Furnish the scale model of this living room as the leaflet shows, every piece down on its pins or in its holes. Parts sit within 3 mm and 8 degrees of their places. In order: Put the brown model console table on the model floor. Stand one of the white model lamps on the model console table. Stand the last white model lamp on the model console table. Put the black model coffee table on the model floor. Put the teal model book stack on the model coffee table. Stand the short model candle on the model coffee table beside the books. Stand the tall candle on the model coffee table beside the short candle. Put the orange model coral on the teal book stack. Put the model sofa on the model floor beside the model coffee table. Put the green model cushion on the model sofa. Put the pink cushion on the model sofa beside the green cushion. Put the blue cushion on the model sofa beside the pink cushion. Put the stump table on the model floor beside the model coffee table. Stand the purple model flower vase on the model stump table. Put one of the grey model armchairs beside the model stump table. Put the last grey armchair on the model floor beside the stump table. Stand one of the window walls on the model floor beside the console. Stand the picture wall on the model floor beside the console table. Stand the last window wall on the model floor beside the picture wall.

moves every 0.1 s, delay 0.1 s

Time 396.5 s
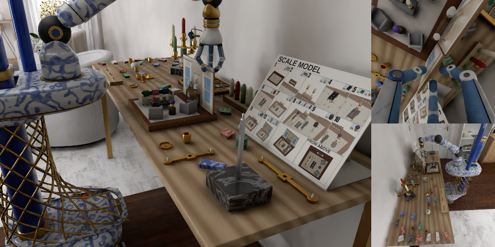C525 R523571534501600500591499541031t500476646i520512647m480512647e446492558

hold
hold
hold
hold
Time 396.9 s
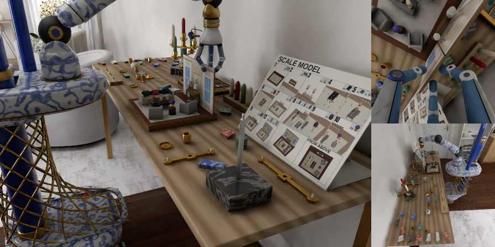C525 R523571534501600500591499541031t500476646i520512647m480512647e446492558

R500498500t500495500i505503500m495503500
R500494500t500489500i510506500m490505500
R500487500t500484500i514508500m486508500
R499480500t500486500i513507500m487507500
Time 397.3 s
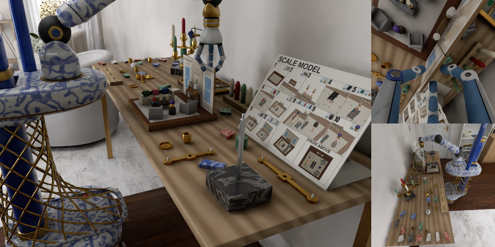C525 R523570534501600500591499541039t500472646i524514647m476514647e446492558

R499472500
R497466501
R490470503e488487503
R482475506e481483509
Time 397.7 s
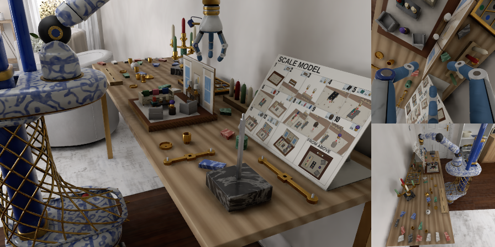C525 R522558534501600500591499541067t500458646i536521647m464521647e444488557

R471483509
R462490511
R456495513
R454497514
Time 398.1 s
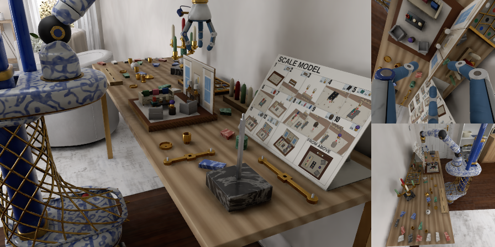C525 R510550538501600500591499541068t500458646i536521647m464521647e432477562

R453498515
R453498515e457477500
R458498513e461481497
R464498511
